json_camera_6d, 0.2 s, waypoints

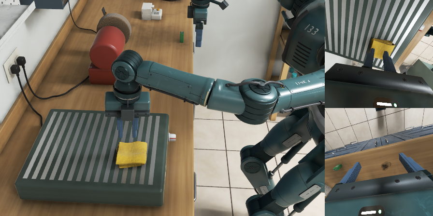R 136 -273 1385, 0 78 62, -6 62 -78, 110. L -93 65 984, -6 78 62, 100 0 10, 25. Camera 818, 0 -78 -62
{"right": {"position": [0.136, -0.273, 1.385], "rotation": [0.998, 0.041, -0.047, -0.063, 0.620, -0.782], "gripper": 0.110}, "left": {"position": [-0.093, 0.065, 0.984], "rotation": [-0.080, -0.622, 0.779, 0.995, -0.003, 0.099], "gripper": 0.025}}

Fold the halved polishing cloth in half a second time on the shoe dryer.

{"right": {"position": [0.136, -0.273, 1.385], "rotation": [0.998, 0.041, -0.048, -0.063, 0.620, -0.782], "gripper": 0.110}, "left": {"position": [-0.100, 0.083, 1.003], "rotation": [-0.085, -0.618, 0.781, 0.996, -0.042, 0.075], "gripper": 0.014}}
